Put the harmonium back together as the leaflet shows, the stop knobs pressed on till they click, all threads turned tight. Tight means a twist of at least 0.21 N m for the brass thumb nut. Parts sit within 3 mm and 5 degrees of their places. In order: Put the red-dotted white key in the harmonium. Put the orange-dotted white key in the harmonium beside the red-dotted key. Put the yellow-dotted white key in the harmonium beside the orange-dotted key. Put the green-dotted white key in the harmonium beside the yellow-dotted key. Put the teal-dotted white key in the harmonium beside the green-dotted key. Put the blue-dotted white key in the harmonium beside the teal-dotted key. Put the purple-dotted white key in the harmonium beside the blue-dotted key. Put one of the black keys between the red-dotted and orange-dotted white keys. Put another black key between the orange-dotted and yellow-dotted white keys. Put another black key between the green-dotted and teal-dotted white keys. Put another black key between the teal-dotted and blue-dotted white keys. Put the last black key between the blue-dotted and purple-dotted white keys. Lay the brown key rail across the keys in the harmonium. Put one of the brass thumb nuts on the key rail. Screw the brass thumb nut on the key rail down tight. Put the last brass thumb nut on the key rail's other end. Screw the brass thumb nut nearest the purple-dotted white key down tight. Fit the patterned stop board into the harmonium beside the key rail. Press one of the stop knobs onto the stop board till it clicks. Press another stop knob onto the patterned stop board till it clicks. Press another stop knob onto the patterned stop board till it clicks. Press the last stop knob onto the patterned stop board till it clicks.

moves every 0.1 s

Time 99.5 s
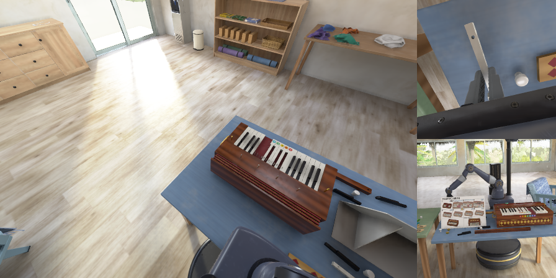C551 R677680172500600500417500555010e621565197

R492465515
R489461520
R486454524
R484449527500501500500
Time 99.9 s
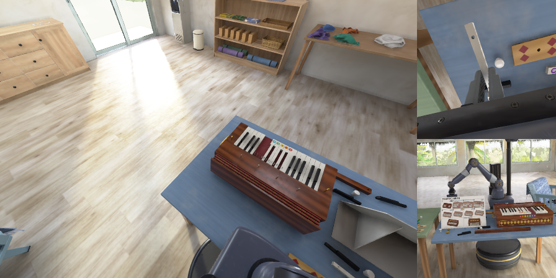C551 R673662181500600500417500556010e613551204

R484447529
R484447529
R484446529
R483447530
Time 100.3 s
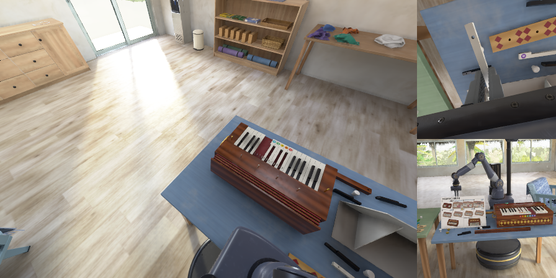C551 R666639193500600499417501556010e599537214

R483448530501501500500
R482452533
R479456539
R476465545500501501500
